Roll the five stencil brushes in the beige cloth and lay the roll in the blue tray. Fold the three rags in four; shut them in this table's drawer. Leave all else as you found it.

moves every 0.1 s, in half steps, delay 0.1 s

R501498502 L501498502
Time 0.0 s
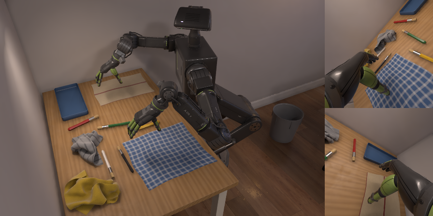C537 R422690556500600501401500485096t515488623i521606624m504606625r487607622l472604602e445664634 L474691459500600501599500514096t515512623i521394624m504394625r487393622l472396602e550695453

R501494502 L501494502
R501484502e499486498 L501484502e500488500
R501472502e499472498 L501470502e501474502
R501460502e499460498 L501458502e501462502
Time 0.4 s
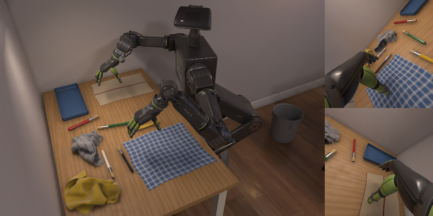C537 R422687556500600501401501485096t515488623i521606624m504606625r487607622l472604602e445661634 L474688458500600501599500514096t515512623i521394624m504394625r487393622l472396602e550692453

R501452504e499454498 L501450504e500456500
R501442504e501448497 L501442504e499448496
R501446502e501450497 L501446502e499452496
R503456501e501460497 L501456502e500460500
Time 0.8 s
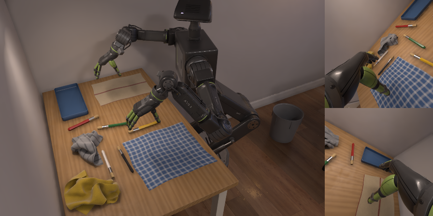C537 R422678556500600501401500485096t515488623i521606624m504606625r487607622l472604602e445653634 L474678459500600501599500514096t515512623i521394624m504394625r487393622l472396602e550684452

R503460501e499462498 L501460502e501464502
R501456502e499458498 L501456502e501460502
R501456502e499456498 L501454502e501458502
R501454504e499454498 L501452504e500456500
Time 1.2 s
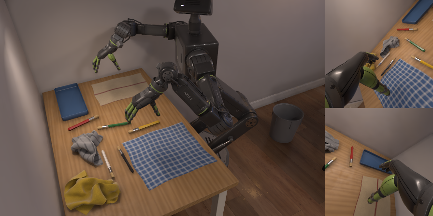C537 R422667556500600501401501485096t515488623i521606624m504606625r487607622l472604602e445641634 L473668459500600501599500514096t515512623i521394624m504394625r487393622l472396602e550672452

R501454504e499456498 L503454503e500458500
R501454502e501456497 L503454501e500460500
R503458501e501458497 L501456502e500460500
R503460501e499460498 L501460504e501462502
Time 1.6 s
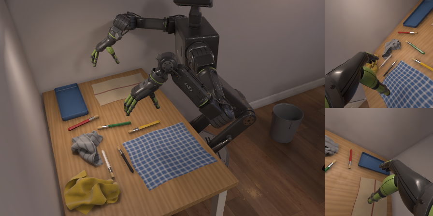C537 R422658556501600501401501485096t515488623i521606624m504606625r487607622l472604602e445632634 L473659459500600501599500514096t515512623i521394624m504394625r487393622l472396602e550663452

R501464504e499462498 L501464504e503466503
R501474504e500472500 L503474501e504476505
L503486501
hold
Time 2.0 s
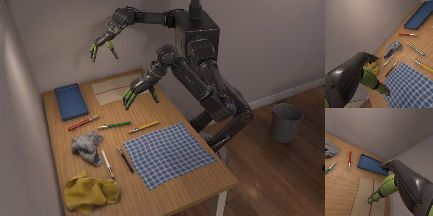C537 R422653556500600501401501485096t515488623i521606624m504606625r487607622l472604602e445626634 L473654458500600501599500514096t515512623i521394624m504394625r487393622l472396602e551658453

hold
hold
hold
L501496504
B500505505
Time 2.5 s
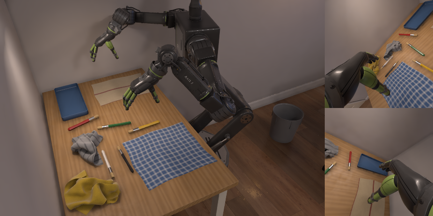C537 R422653556500600501401501485096t515488623i521606624m504606625r487607622l472604602e445627634 L474654458500600501599500514096t515512623i521394624m504394625r487393622l472396602e550658453

B501516515
R503496497 B502528527
B502538537
B502546544
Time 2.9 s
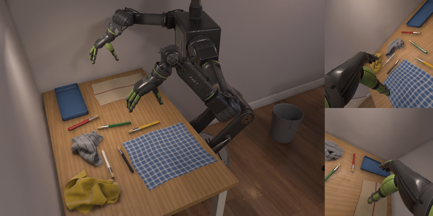C537 R424653547501600500402501481096t515488623i521606624m504606625r487607622l472604602e443626624 L479653451500600500598500518096t515512623i521394624m504394625r487393622l472396602e556658447

B502551548
B501552549
B501549547
B501544542
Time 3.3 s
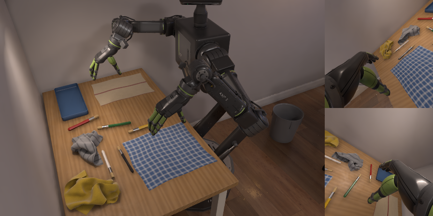C537 R433653508500600501405501468096t515488623i521606624m504606625r487607622l472604602e441626589 L501654421500600501595500532096t515512623i521394624m504394625r487393622l472396602e578658430

B502535534
B501525525
B501513513
hold
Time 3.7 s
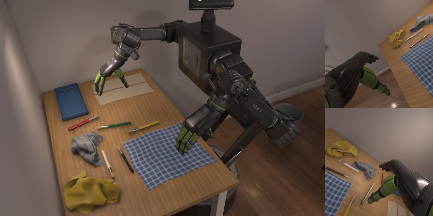C537 R444653481500600501409501458096t515488623i521606624m504606625r487607622l472604602e443626564 L521654402499600501591500541096t515512623i521394624m504394625r487393622l472396602e596657419

hold
hold
hold
hold
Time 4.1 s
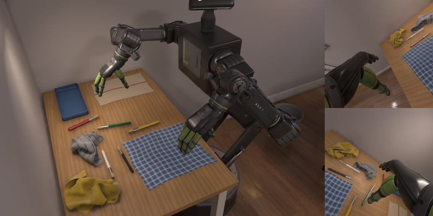C537 R444653482500600501410501457096t515488623i521606624m504606625r487607622l472604602e443626562 L521653403500600500591500542096t515512623i521394624m504394625r487393622l472396602e597657418

hold
hold
hold
R498508516e496494517
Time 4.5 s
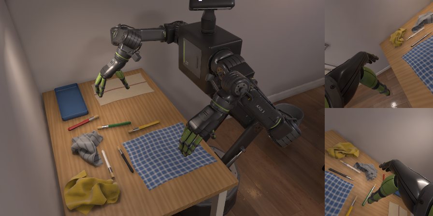C537 R444653480500600501410501457096t515488623i521606624m504606625r487607622l472604602e443626562 L521654402499600501591500542096t515512623i521394624m504394625r487393622l472396602e597658418

R496518527e492492529
R492526540e488502541
R490530547
R489538554
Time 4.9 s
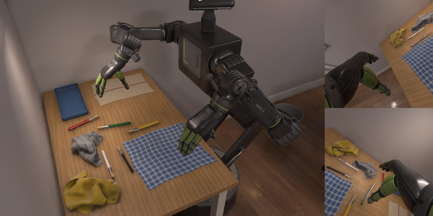C537 R443658486500600501410500457096t515488623i521606624m504606625r487607622l472604602e441627570 L521654402499600501591500542096t515512623i521394624m504394625r487393622l472396602e597657418

R488540558 L501498502
R489542565
R489544566498500501500
R489546566
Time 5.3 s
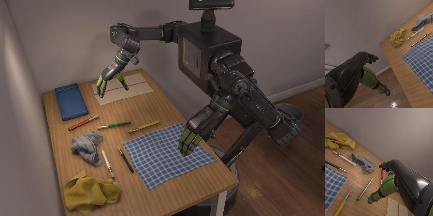C537 R440666497500600501410500457096t515488623i521606624m504606625r487607622l472604602e439631580 L521654402499600501591500542096t515512623i521394624m504394625r487393622l472396602e597658418

R489546566
R489544566
R489542566
R491540564
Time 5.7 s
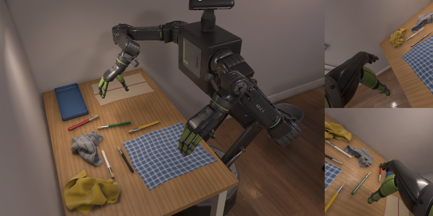C537 R438676511500600500410500457096t515488623i521606624m504606625r487607622l472604602e440637596 L521654402499600501591500542096t515512623i521394624m504394625r487393622l472396602e597658418

R492538563
R494540567e522528569
R493542571e529532575
R494544573
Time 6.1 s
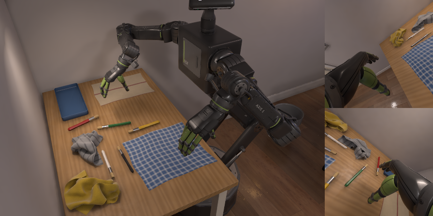C537 R436686526500600500410500457096t515488623i521606624m504606625r487607622l472604602e445644615 L521654402499600501591500542096t515512623i521394624m504394625r487393622l472396602e597658418

R495542575
R497542574
R497540570
R497536563
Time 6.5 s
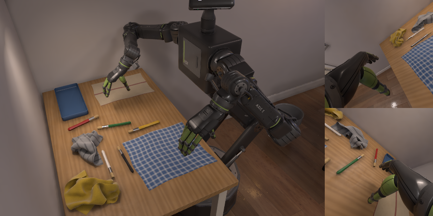C537 R435695542500600500410500457096t515488623i521606624m504606625r487607622l472604602e454646632 L521654402499600501591500542096t515512623i521394624m504394625r487393622l472396602e597658418

R498530555
R498522544
R500516532
R498508518
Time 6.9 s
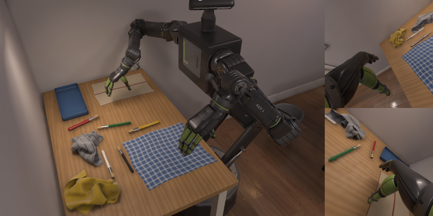C537 R434701552500600499410500457096t515488623i521606624m504606625r487607622l472604602e461645641 L521654402499600501591500542096t515512623i521394624m504394625r487393622l472396602e597658418

hold
hold
hold
hold
Re504518499
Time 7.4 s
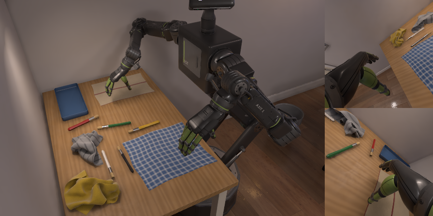C537 R434702553500600499410500457096t515488623i521606624m504606625r487607622l472604602e462645641 L521654402499600501591500542096t515512623i521394624m504394625r487393622l472396602e597658418

Re508532499
Re509532501
Re508530499
R501500502501500502500e510536498
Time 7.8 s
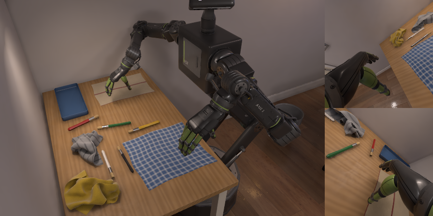C537 R434702553500600499409500457096t515488623i521606624m504606625r487607622l472604602e464652642 L521654402499600501591500542096t515512623i521394624m504394625r487393622l472396602e597658418

Re511538496
Re513540495
Re513540495
Re513542490
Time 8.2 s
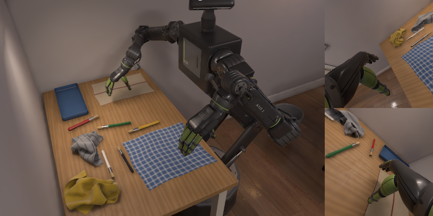C537 R434702553500600500410500457096t515488623i521606624m504606625r487607622l472604602e466658641 L521654402499600501591500542096t515512623i521394624m504394625r487393622l472396602e597658418

R500498500e515548488
Re518552485
Re521556481
Re518544485
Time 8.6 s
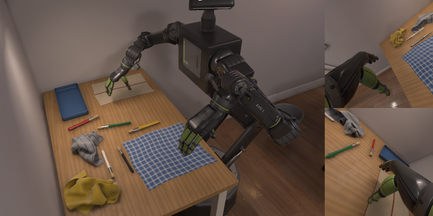C537 R434702553500600499409500457096t515488623i521606624m504606625r487607622l472604602e470671638 L521654402499600501591500542096t515512623i521394624m504394625r487393622l472396602e597658418

R501500502
hold
hold
hold
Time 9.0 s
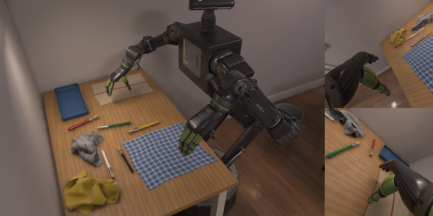C537 R434702553500600500409500458096t515488623i521606624m504606625r487607622l472604602e471673637 L521654402499600501591500542096t515512623i521394624m504394625r487393622l472396602e597658418

R499500503 B500501500
R497500508 B500503500
R494498513 B500506500
R493498516 B500508500
R492498518 B500511500
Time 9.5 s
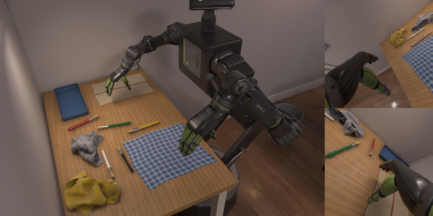C537 R434702554500600499409499458096t515488623i521606624m504606625r487607622l472604602e472672638 L522654401500600501591500542096t515512623i521394624m504394625r487393622l472396602e597658417

R490498523 B500513500
R491498525 B500514500
R489498526 B501515500
R488500528 B501515499
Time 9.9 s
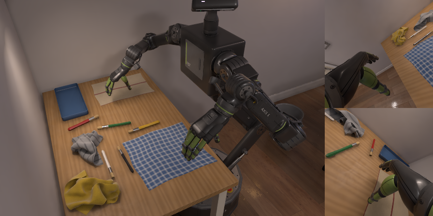C537 R434702554500600500409499457096t515488623i521606624m504606625r487607622l472604602e478666638 L525654395499600501591500542096t515512623i521394624m504394625r487393622l472396602e600658411

R487500527 B500514499
R489498526 B500513500
R492498523 B500512500
R490498519 B500510500
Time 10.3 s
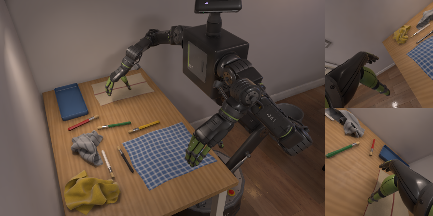C537 R434702554500600499409500458096t515488623i521606624m504606625r487607622l472604602e482660637 L527654390499600501591500542096t515512623i521394624m504394625r487393622l472396602e602658406

R493500516 B500508500
R495500510 B500505500
hold
hold
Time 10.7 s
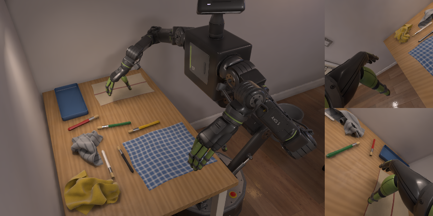C537 R435702553500600500409500458096t515488623i521606624m504606625r487607622l472604602e484657636 L528654387499600501591500542096t515512623i521394624m504394625r487393622l472396602e603658404

hold
R503504514
R506508528
R509514539
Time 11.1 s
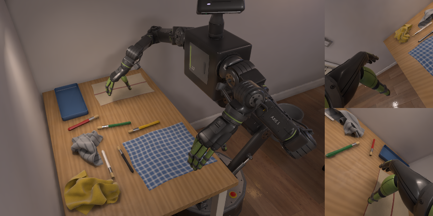C537 R435703555500600499409500458096t515488623i521606624m504606625r487607622l472604602e486652639 L528654388499600501591500542096t515512623i521394624m504394625r487393622l472396602e603658404

R511520545
R512524547
R511526545
R510528543
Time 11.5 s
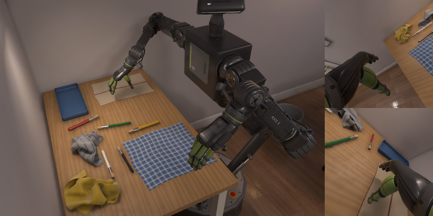C537 R437707565500600499409499458096t515488623i521606624m504606625r487607622l472604602e487630642 L528654388499600501591500542096t515512623i521394624m504394625r487393622l472396602e603658404

R511532539502500499500
R511534532
R510534526
R507522517
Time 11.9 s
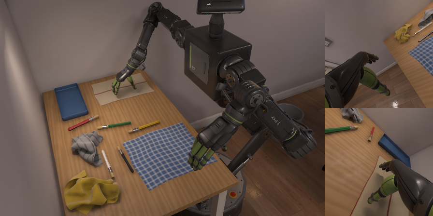C537 R439715573500600500409500458096t515488623i521606624m504606625r487607622l472604602e488624641 L528654387499600501591500542096t515512623i521394624m504394625r487393622l472396602e603658404

hold
R498500501
R498498501500498500500
hold
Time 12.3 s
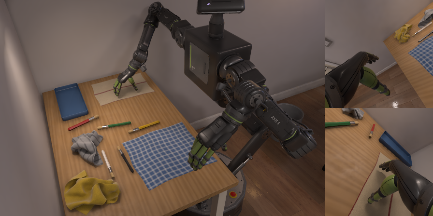C537 R440717574500600500409500458096t515488623i521606624m504606625r487607622l472604602e488624641 L528654388499600501591500542096t515512623i521394624m504394625r487393622l472396602e603658404

hold
hold
R499502498
R499504498
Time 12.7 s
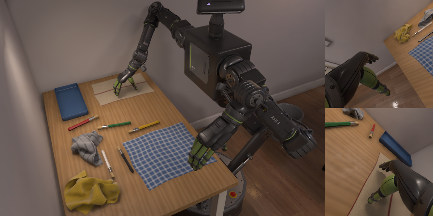C537 R440717574500600500410500457096t515488623i521606624m504606625r487607622l472604602e488624641 L528654388499600501591500542096t515512623i521394624m504394625r487393622l472396602e603658404

R500508500
R500508500
R499510498
R499510498
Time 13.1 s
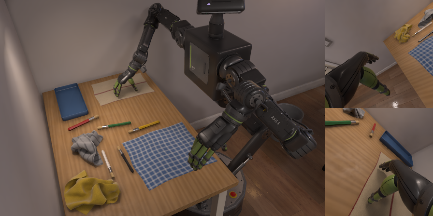C537 R440718574500600500410500457096t515488623i521606624m504606625r487607622l472604602e488626642 L528654388499600501591500542096t515512623i521394624m504394625r487393622l472396602e603658404

R500510500
R500512500
R500510500
R500508500
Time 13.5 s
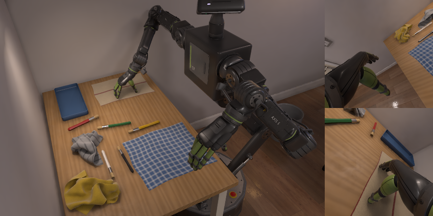C537 R440721573500600500410500457096t515488623i521606624m504606625r487607622l472604602e488630642 L528654388499600501591500542096t515512623i521394624m504394625r487393622l472396602e603658404

R500506500
R500506500
R500498500
hold
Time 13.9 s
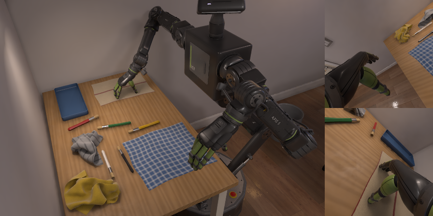C537 R440721573499600500409499457096t515488623i521606624m504606625r487607622l472604602e488630642 L528654388499600501591500542096t515512623i521394624m504394625r487393622l472396602e603658404

hold
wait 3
R500500500
R500502500
R500504500
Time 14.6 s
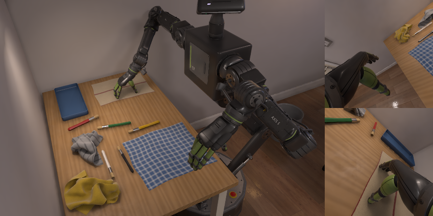C537 R440721573500600500410500457096t515488623i521606624m504606625r487607622l472604602e488630642 L528654388499600501591500542096t515512623i521394624m504394625r487393622l472396602e603658404

hold
R501504502
hold
R502504499
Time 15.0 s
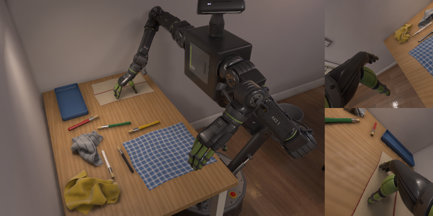C537 R440721573499600500410499457096t515488623i521606624m504606625r487607622l472604602e488630642 L528654388499600501591500542096t515512623i521394624m504394625r487393622l472396602e603658404

R503504492
R508504486
R511504483m501500501
R512504480
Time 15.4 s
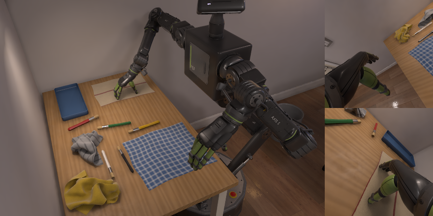C537 R441721571499600500410499457096t514488623i521606624m503607625r487607622l472604602e488632642 L528654388499600501591500542096t515512623i521394624m504394625r487393622l472396602e603658404

R512504476t501500500
R513504473
R514504471m501498501
R516504470
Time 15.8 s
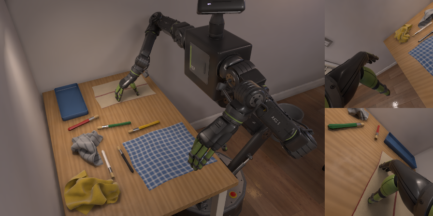C537 R443721566499600500410499457096t515488623i521606624m503608625r487607622l472604602e488639642 L528654388499600501591500542096t515512623i521394624m504394625r487393622l472396602e603658404

R515504468499502498500t501500500m502497500
R517504467
R517504466
R517504466
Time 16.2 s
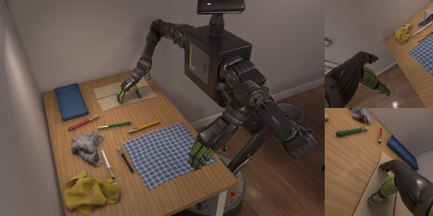C537 R447721558499600500409499458096t515487623i521606624m505606625r487607622l472604602e489652641 L528654388499600501591500542096t515512623i521394624m504394625r487393622l472396602e603658404

R518504465
R518504465m500499501
R518504463
R518504463
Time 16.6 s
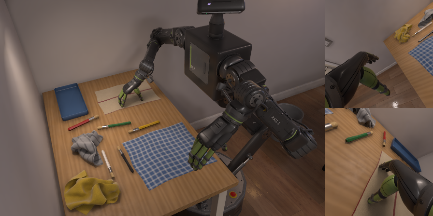C537 R450721551499600500409499458096t515487623i521606624m504607625r487607622l472604602e488663637 L528654387499600501591500542096t515512623i521394624m504394625r487393622l472396602e603658404

R517504466t501501500
R515504468
R515504468t501501500
R515504468
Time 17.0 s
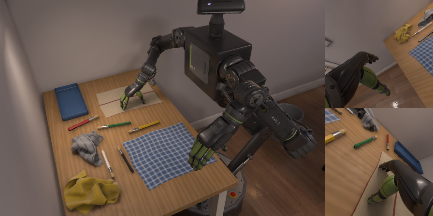C537 R453721544499600500409499458096t515488623i521606624m504607625r487607622l472604602e488673631 L528654387499600501591500542096t515512623i521394624m504394625r487393622l472396602e603658404

R514506471t501501500
R515504473t501502500
R513504473
R510504477t501502501
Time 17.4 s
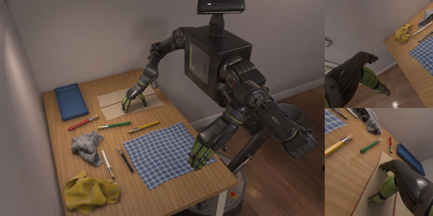C537 R456721538499600500409499458096t516489623i521606624m504607625r487607622l472604602e487678626 L528654387499600501591500542096t515512623i521394624m504394625r487393622l472396602e603658404

R510504481t500503501
R508504486
R507506491
R506506493m500498500
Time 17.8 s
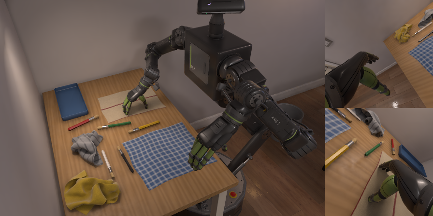C537 R457721534499600500409499458096t515491623i521606624m504607625r487607622l472604602e481677623 L528654387499600501591500542096t515512623i521394624m504394625r487393622l472396602e603658404

Rt501501500
hold
R501504502499500498500
hold
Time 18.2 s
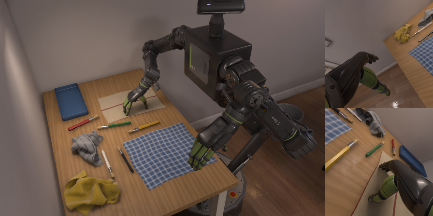C537 R458721534499600500409499458096t515491623i521606624m504607625r487607622l472604602e477673622 L528654387499600501591500542096t515512623i521394624m504394625r487393622l472396602e603658404

Rm501498501
Rt502501500e473468498
Re449436490
R498494501501502497500t500516503i500491501m500489500r500491500l500493504e453438488
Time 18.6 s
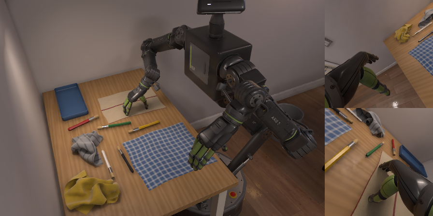C537 R458721534499600500409499458096t516492623i521606624m504607625r487607622l472604602e471666621 L528654387499600501591500542096t515512623i521394624m504394625r487393622l472396602e603658404

R497466497501506497500t499518502i500488501m500488500r500488500l500491505
R494446496501510497500i500486501m500489500r500488500l501491504
R493452494499514498500t500508499i500489500m500488500r500488500l501490504
R490466491499516498500t500506499i500488500m500488500r500488500l500492503
